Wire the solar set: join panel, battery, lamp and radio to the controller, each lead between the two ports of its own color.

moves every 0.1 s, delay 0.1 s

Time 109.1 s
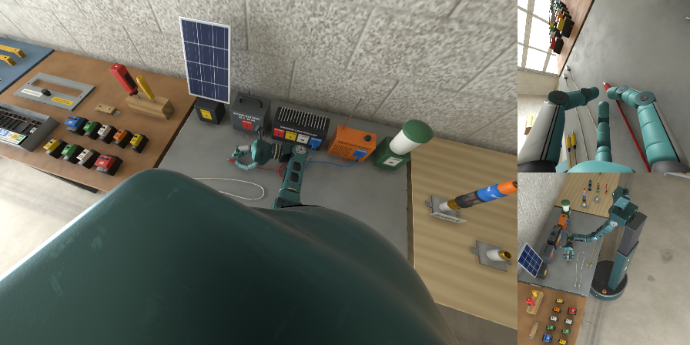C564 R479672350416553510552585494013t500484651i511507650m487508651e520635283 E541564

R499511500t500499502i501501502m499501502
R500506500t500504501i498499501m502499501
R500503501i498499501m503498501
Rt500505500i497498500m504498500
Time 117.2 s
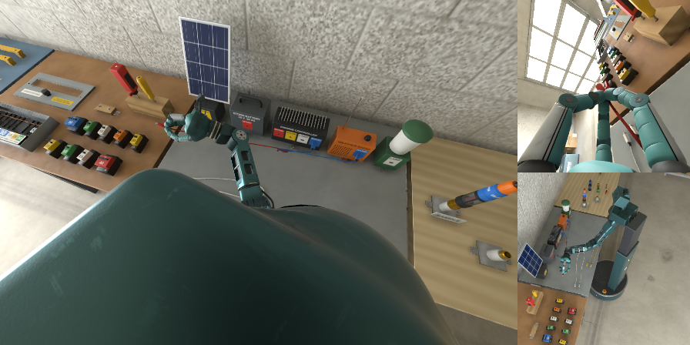C564 R424631359404521519521598496000t500495650i508505652m491505651e499635283 E541564

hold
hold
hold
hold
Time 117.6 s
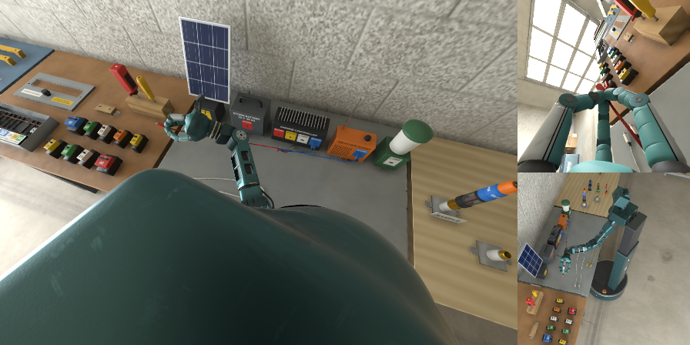C564 R424631359404521519521598496000t500495650i508505652m491505651e499635283 E541564

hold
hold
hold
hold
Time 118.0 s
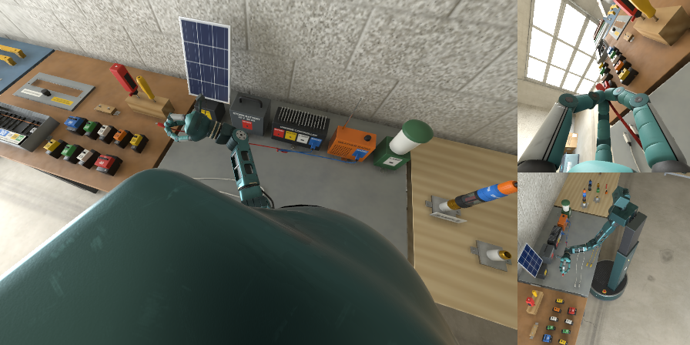C564 R424631359404521519521598496000t500495650i508505652m491505651e499635283 E541564

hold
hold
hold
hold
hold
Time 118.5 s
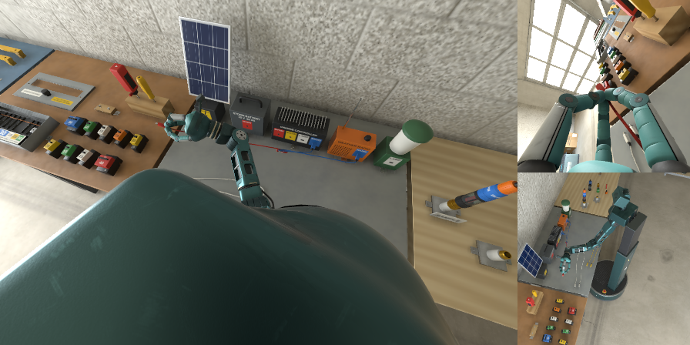C564 R424631359404521519521598496000t500495650i508505652m491505651e499635283 E541564

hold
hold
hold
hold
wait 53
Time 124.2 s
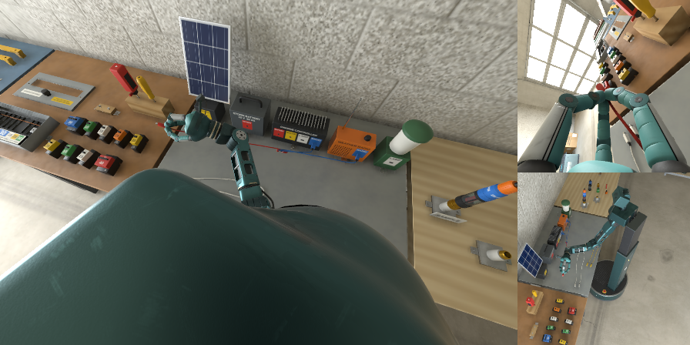C564 R424631359404521519521598496000t500495650i508505652m491505651e499635283 E541564

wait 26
R503495500500500501500
R506490500500499502500
R510484500500498503500
R512480500500497503500
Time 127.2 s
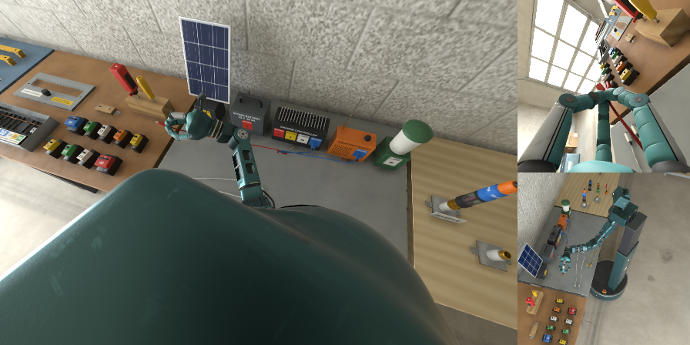C564 R426628358403519518518598497000t500495650i508505652m491505651e500635283 E541564

R515476500500497504500
R517474499501497504500
R518473498501496504500
R518472497501496505500
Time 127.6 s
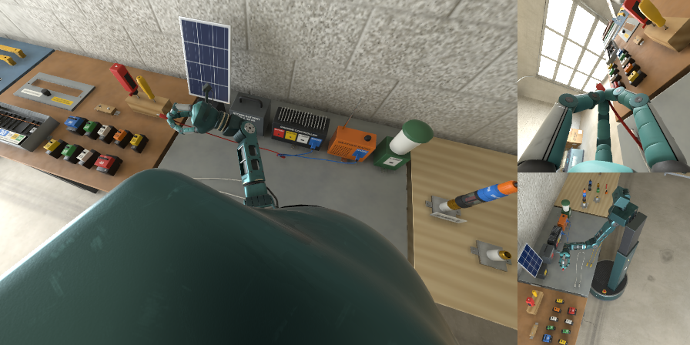C564 R433617358402514513514599498000t500495650i508505652m491505651e503634285 E541564

R517473495500496505500
R517473494500496505500
R517472493500496505500
R517473493501496505500
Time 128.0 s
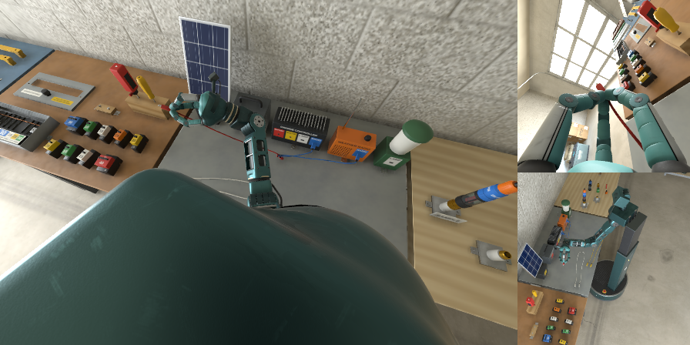C564 R440606356401507508507600499000t500495650i508505652m491505651e505634287 E541564

R517473492501496505500
R516474491500496505500
R515475490500497505500
R514477489500497505500
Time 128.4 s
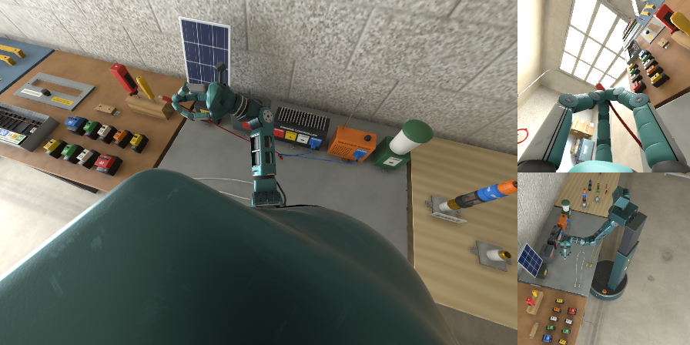C564 R446595352400500503500600500000t500495650i508505652m491505651e507633288 E541564

R512480490500497505500
R510484491500497504500
R507488493500498503500
R505491494
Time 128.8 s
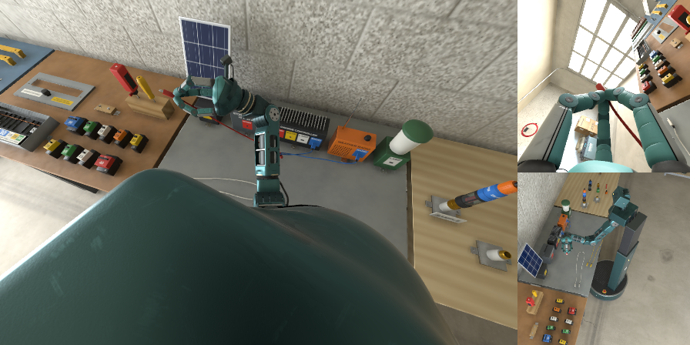C564 R451588348400495499495600500000t500495650i508505652m491505651e509633287 E541564

R503495497500499501500
hold
hold
hold
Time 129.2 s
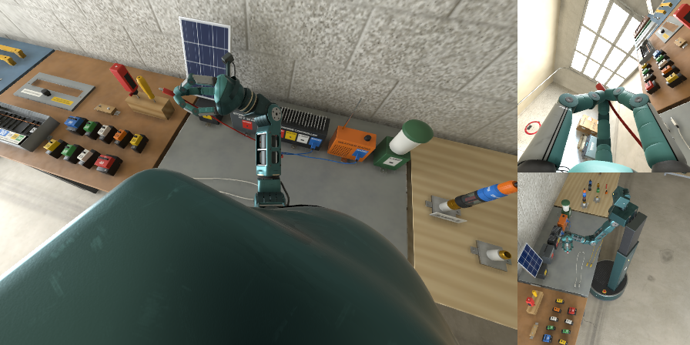C564 R452587347400494498494600500000t500495650i508505652m491505651e509633287 E541564

hold
hold
hold
R503495496500499501500
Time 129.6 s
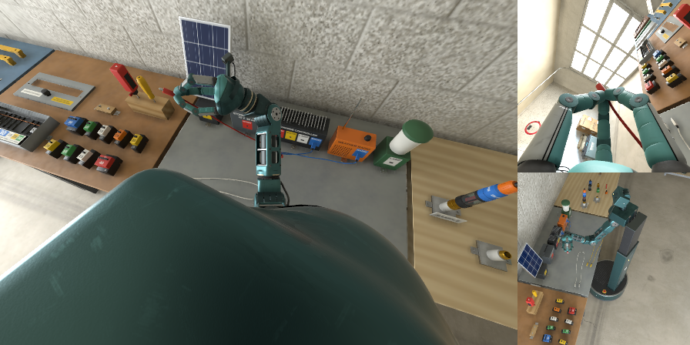C564 R451587347400494498494600500000t500495650i508505652m491505651e509633287 E541564

R506490493500498502500
R509484489500498503500
R511481486500497504500
R514478484500496505500
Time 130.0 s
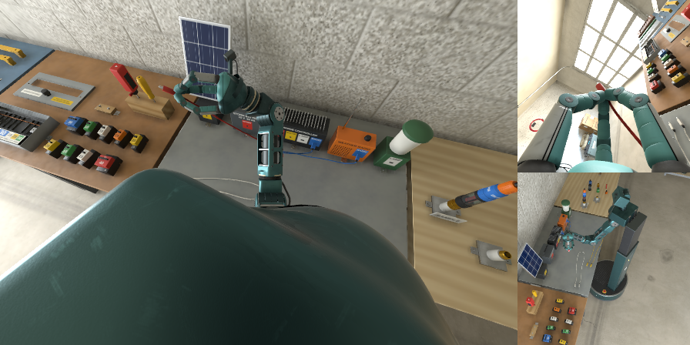C564 R455581343401490495490600499000t500495650i508505652m491505651e510634287 E541564

R516476483499495506500
R517475482499495506500
R517475481499494506500
R518476481500494506500
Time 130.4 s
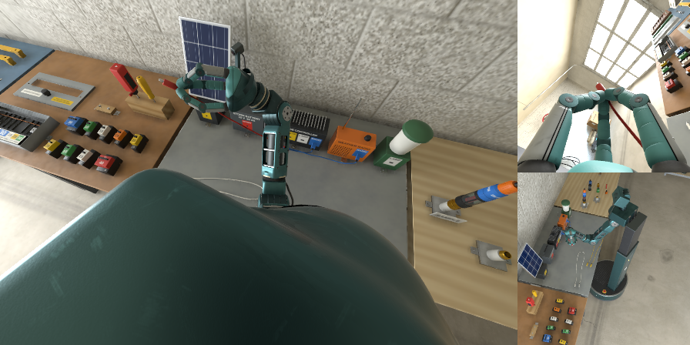C564 R462571336402482488482598497000t500495650i508505652m491505651e512634286 E541564

R518476482500495506500
R517476482499495506500
R516478483499495505500
R514480485499495504500
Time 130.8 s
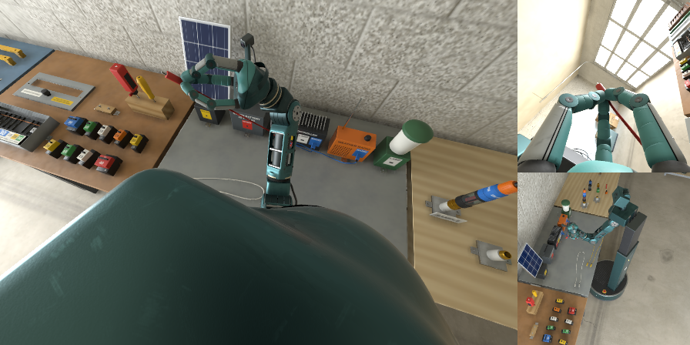C564 R469561328405475482475597495000t500495650i508505652m491505651e514634286 E541564

R512483487500496504500
R509487490500497503500
R505490492500498503500
R502494495
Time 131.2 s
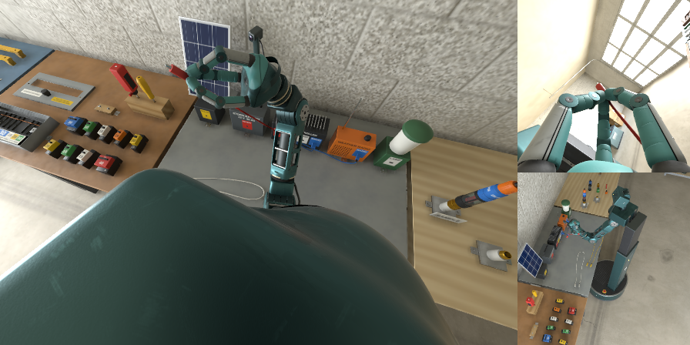C564 R474556324407471478472596493000t500495650i508505652m491505651e515633287 E541564

hold
R498499499500500500500
hold
hold
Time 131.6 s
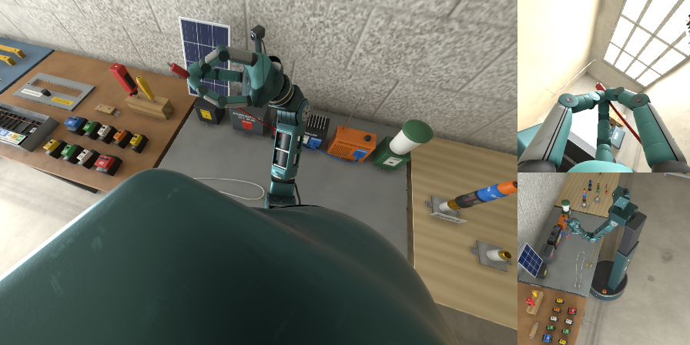C564 R474555324407470477471595493000t500495650i508505652m491505651e516633287 E541564

R494506501500501499500
R491514503501501497500
R487522505501502496500
R486528506501502494500
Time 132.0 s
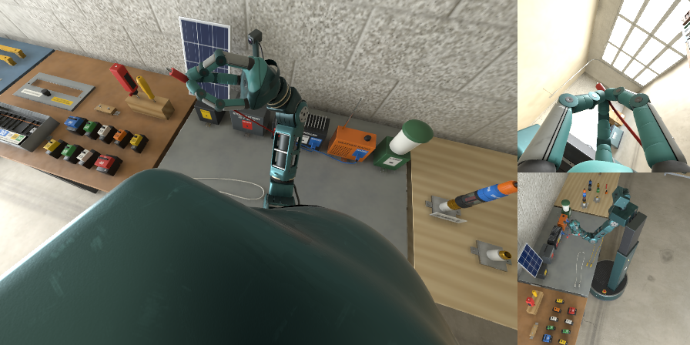C564 R472560325406473478474596494000t500495650i508505652m491505651e515634286 E541564

R484533508501503493500
R482535509501503493500
R480536508501503492500
R479535508501503492500
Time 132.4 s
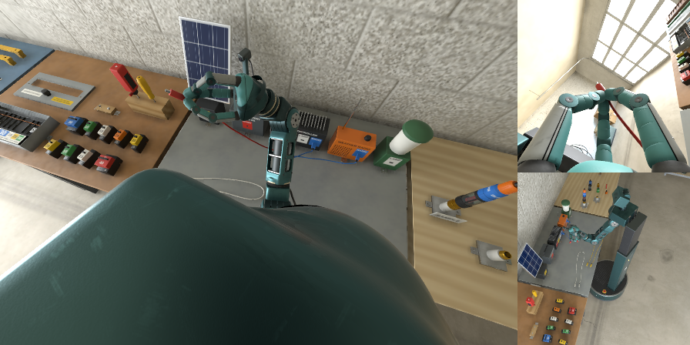C564 R464575328403483482483599496000t500495650i508505652m491505651e513636282 E541564

R479535509502503492500
R478535509502503492500
R478534509501503492500
R477533508501503492500
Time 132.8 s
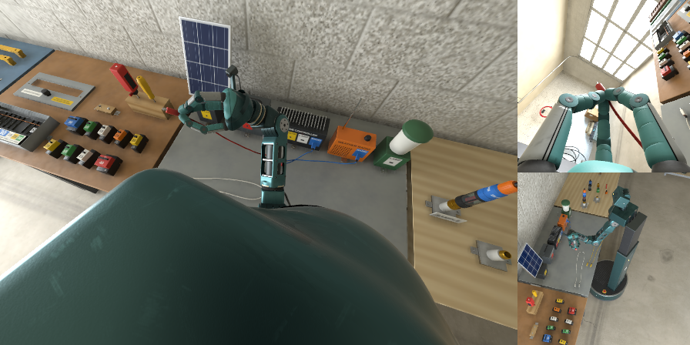C564 R455589332401494486494600499000t500495650i508505652m491505651e510637280 E541564

R476533509501503492500
R475532509501503492500
R475532510501503492500
R475531510501503492500
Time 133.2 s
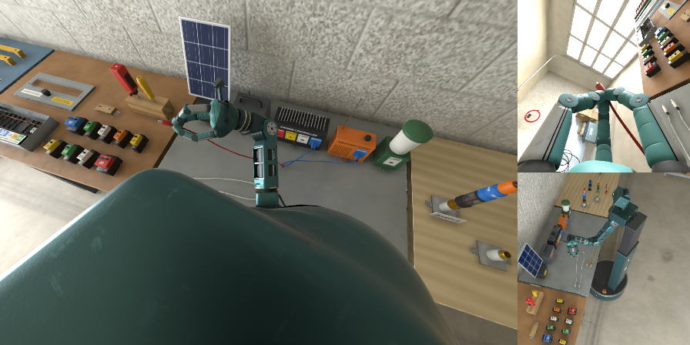C564 R444605336401506490506600500000t500495650i508505652m491505651e507638279 E541564

R475530511501503492500
R476527511501503493500
R479523510500503494500
R482519508500502495500
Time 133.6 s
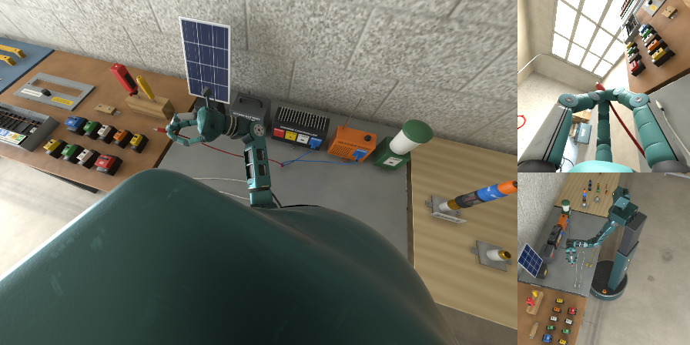C564 R434616341401515494515599501000t500495650i508505652m491505651e504637280 E541564

R486515507500502496500
R489511505501502497500
R494506503
R498502501500500499500
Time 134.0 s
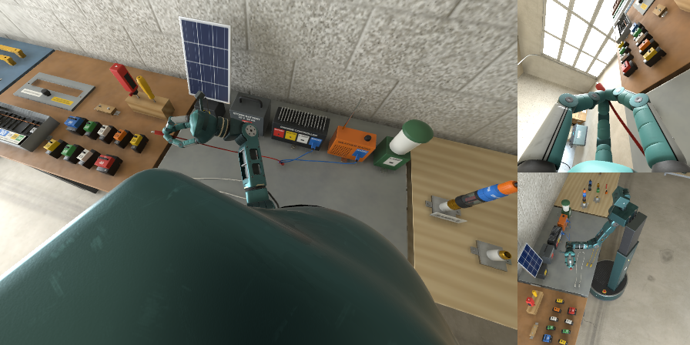C564 R431620343402519496519598501000t500495650i508505652m491505651e503637281 E541564

hold
hold
hold
R501500500500501500500
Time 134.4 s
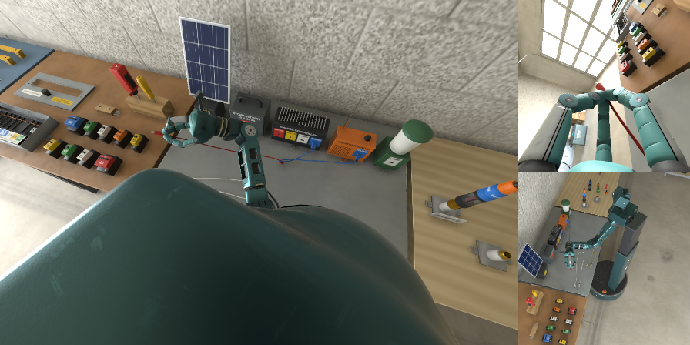C564 R431620343402519495519598501000t500495650i508505652m491505651e503636281 E541564

R503504501500504499500
R506510502500507498500
R509516504499511496500
R512520505498514495500
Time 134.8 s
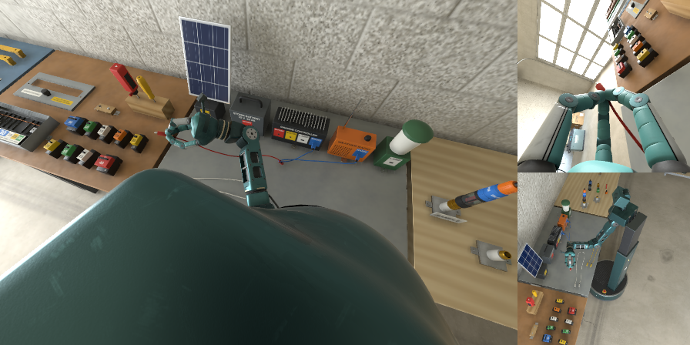C564 R433623344403522504522598498000t500495650i508505652m491505651e504638277 E541564

R514525506498517494500
R515529506498519494500
R516531507498520494500
R516531507497520493500
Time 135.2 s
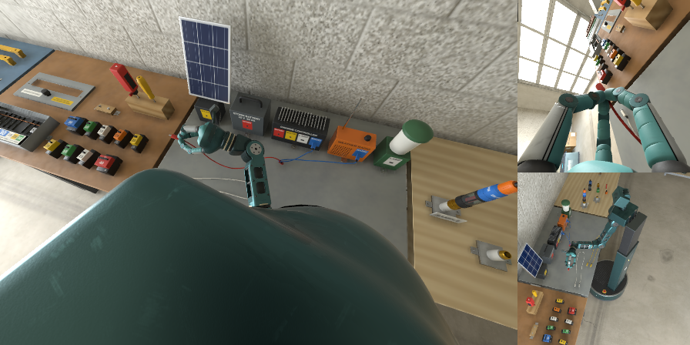C564 R439635347409530528528595489000t500495650i508505652m491505651e507643264 E541564

R516531508497519493500
R516532507497519493500
R516533507496519493500
R516534507496519493500
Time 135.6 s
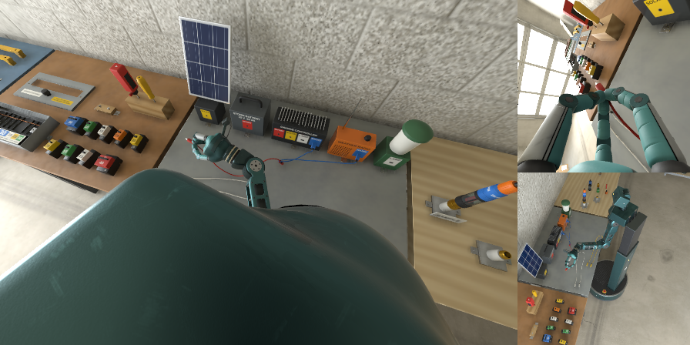C564 R446648351423541549533591476000t500495650i508505652m491505651e508645253 E541564

R515532508496518494500
R514531507496517494500
R513526506497514495500
R511522504497512496500
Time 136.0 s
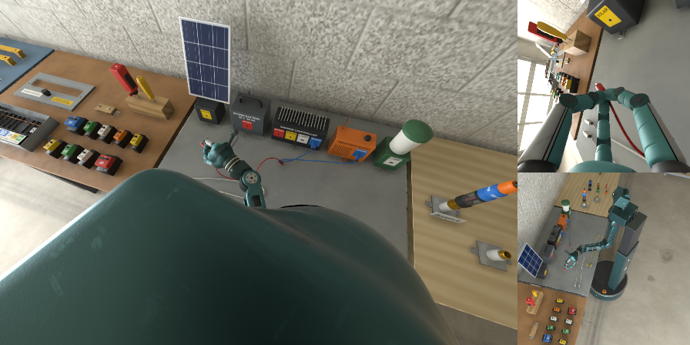C564 R452661354440549563533587463000t500495650i508505652m491505651e509645248 E541564

R508517504498509497500
R505513503498506497500
R503507502499503498500
hold
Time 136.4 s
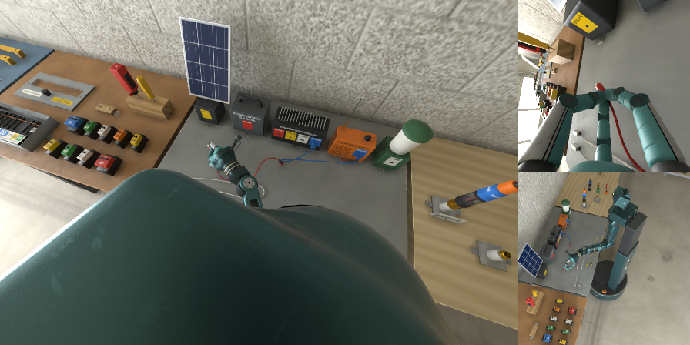C564 R455667356448553567533585458000t500495650i508505652m491505651e509645247 E541564

hold
hold
R500504500
R500509500
R500513500
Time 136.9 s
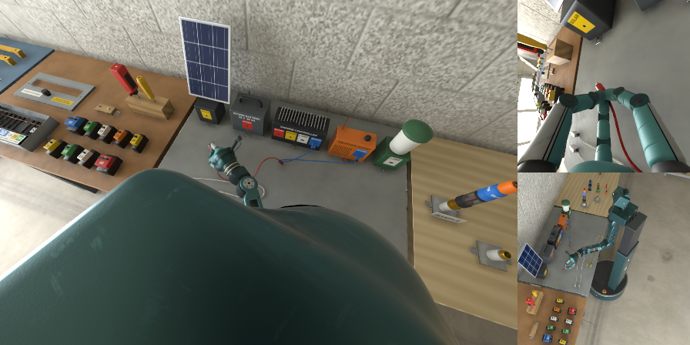C564 R455669356448553567533585458000t500495650i508505652m491505651e509645247 E541564

R499514500
R500512500
R500509500t500504498i489493493m511494494
Rt500499499i493496495m506496496
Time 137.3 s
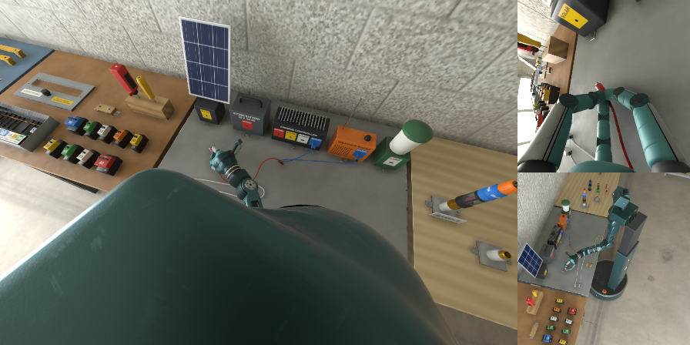C564 R455674356448553567533585458000t500495650i508505652m491505651e509645247 E541564

Rt500491502i503502499m498501500
R500500499t500486503i509505501m492505501
Rt500487502i510506501m491505501
Rt500493501i507504501
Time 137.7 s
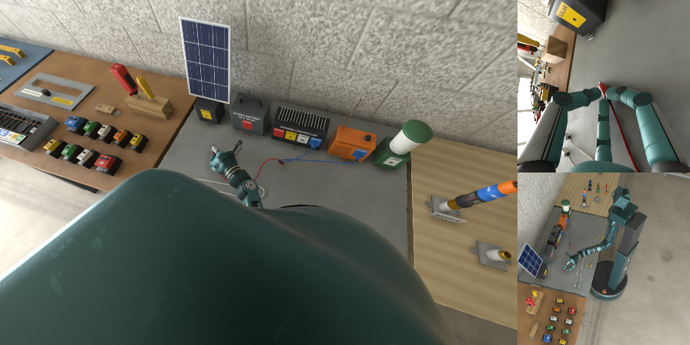C564 R455674356448553567533585458018t500482652i515509652m485509652e509645247 E541564

hold
hold
hold
R500499500
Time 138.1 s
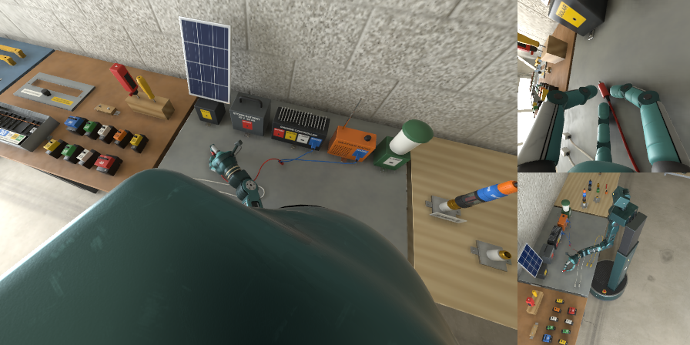C564 R455674356448553567533585458025t500479652i518510652m482511652e509645247 E541564

R500497500
R500494500
R500491500
R500493500
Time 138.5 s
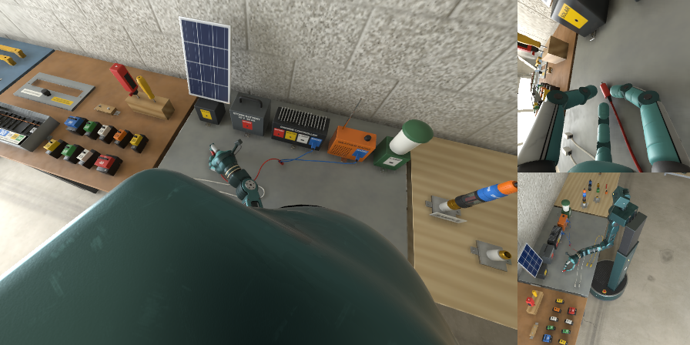C564 R455671356448553567533585458025t500479652i518510652m482511652e509645247 E541564

hold
hold
hold
R500489500501499499500
R503479498501498497500
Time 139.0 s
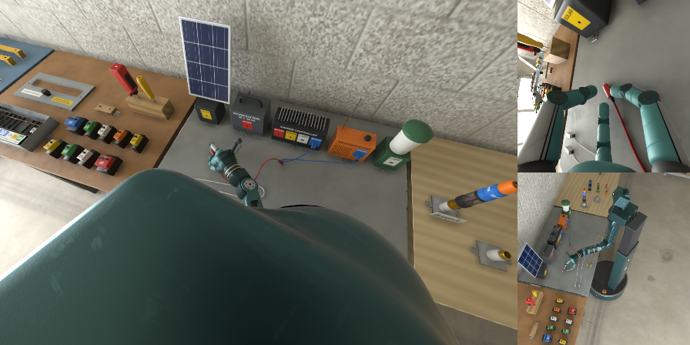C564 R455671356448553567533585458025t500479652i518510652m482511652e509645247 E541564

R516479494503498490500
R531488490504497482500
R543499485505495475500
R548506483506493471500
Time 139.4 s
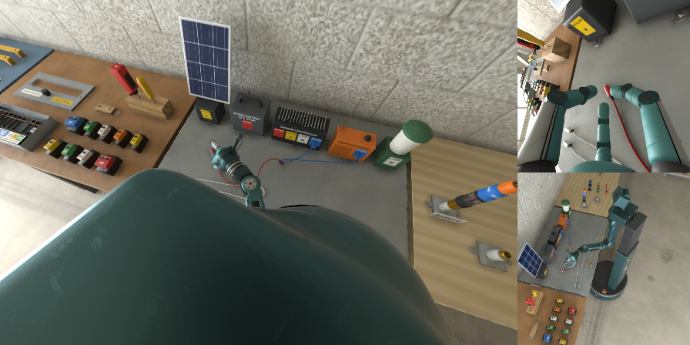C564 R464664353455559568549579464025t500479652i518510652m482511652e510645241 E541564

R551504484506491469500
R551497486506491469500
R552495486506492468500
R552496485506492468500
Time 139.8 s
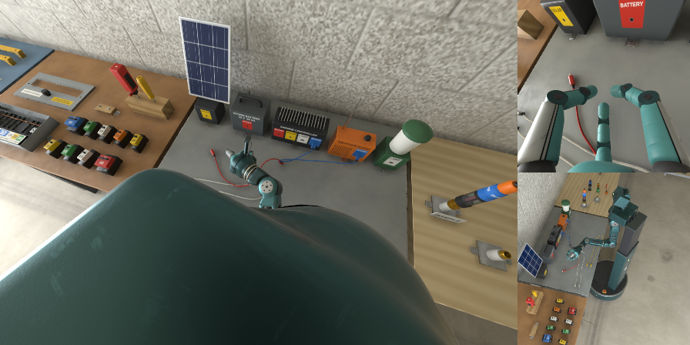C564 R485665346475568569582553477025t500479652i518510652m482511652e509645237 E541564

R551499484505492468500
R551502483504492468500
R551502483504491468500
R552499484503491468500
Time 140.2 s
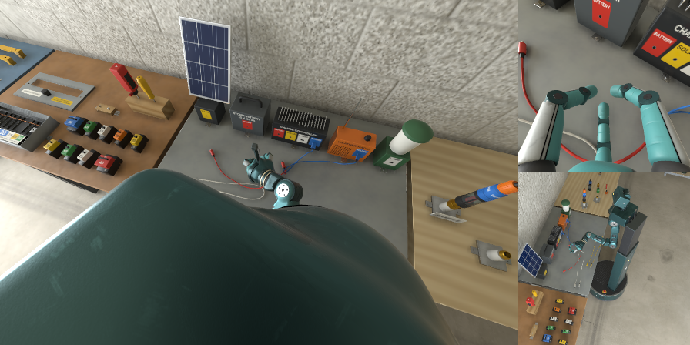C564 R507665339498569573599513490025t500479652i518510652m482511652e506645235 E541564

R550493486503492469500
R546489488504494471500
R537498491504495475500
R527510494502497481500
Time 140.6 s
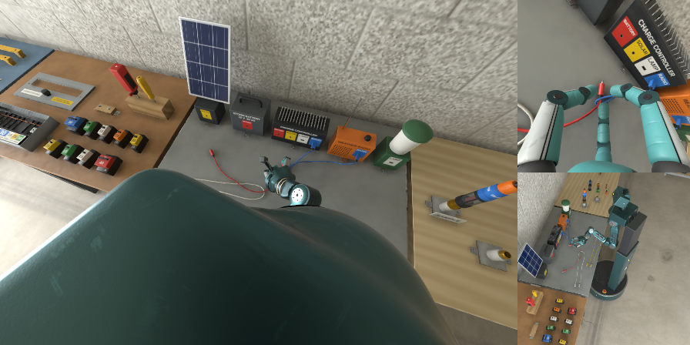C564 R527662334518561577596472500025t500479652i518510652m482511652e504644234 E541564

R515518496501498489500
R506518498
R501513499500500498500
hold
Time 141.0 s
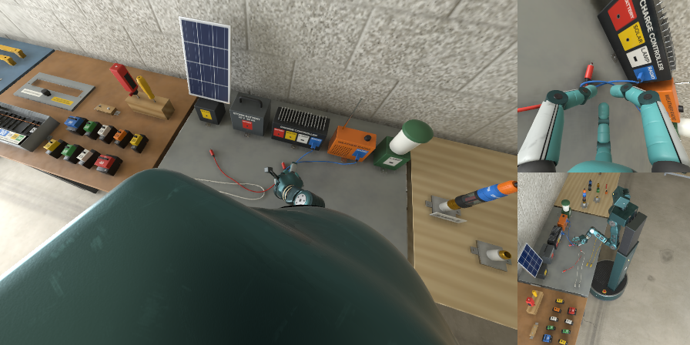C564 R533669332524557578591459502025t500479652i518510652m482511652e502644232 E541564

hold
hold
hold
R504498497
R508496493
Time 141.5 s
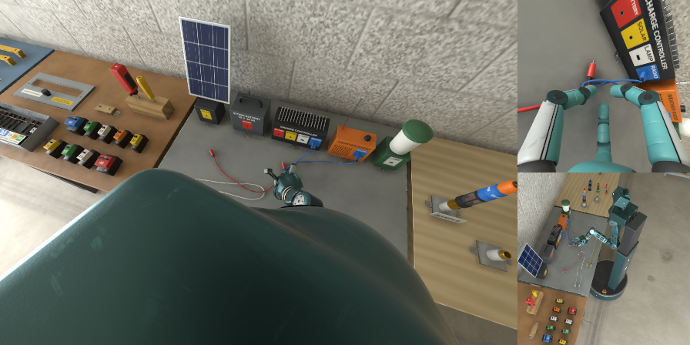C564 R533669332525557578591459502025t500479652i518510652m482511652e502644232 E541564

R511494491
R512494490
R511495492
R509496493
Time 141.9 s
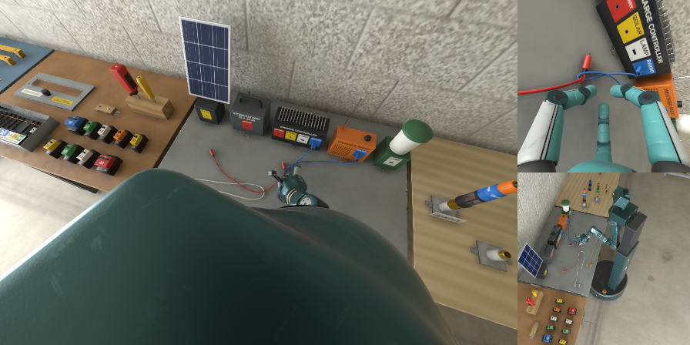C564 R538667328524557578591459502025t500479652i518510652m482511652e501644233 E541564

hold
hold
hold
R499499503499497501500t500498500i502501500m499501500
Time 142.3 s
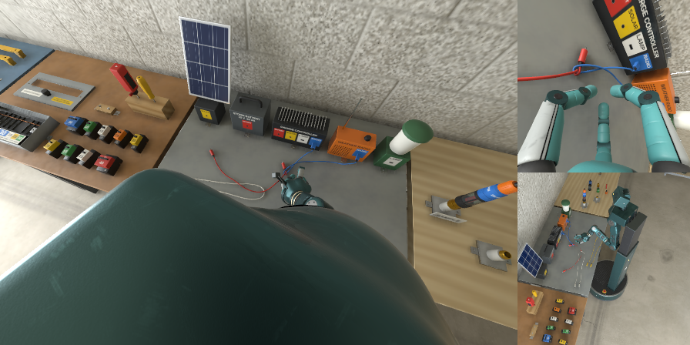C564 R539666327525557578591459502025t500479652i518510652m482511652e501644233 E541564

R497497505499493501500
R496495508499489500500
R494494511498486500500
R492493514498483500500
